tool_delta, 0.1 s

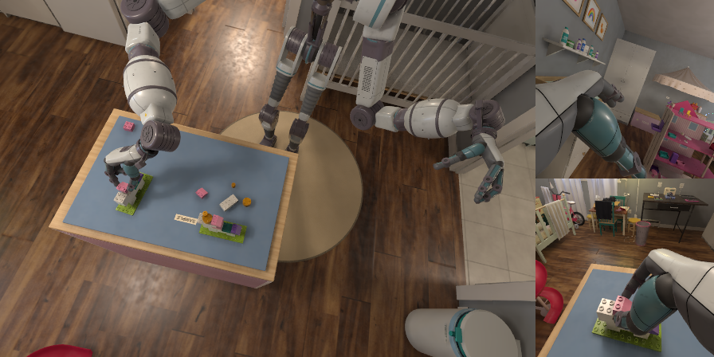R -382 901 344, -16 88 -45, -94 0 33, 13, tips 22 35 153, 23 82 155, 9 56 78. L 647 699 322, -73 43 -53, -36 41 84, 119, tips 21 13 152, 30 -130 154, 6 -130 154. Base. Camera 1022, 10 91 39, 99 -11 0

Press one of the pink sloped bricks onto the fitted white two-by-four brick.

R495499510500500500487t501510498i501490497m500500500 L500500500 B500500500
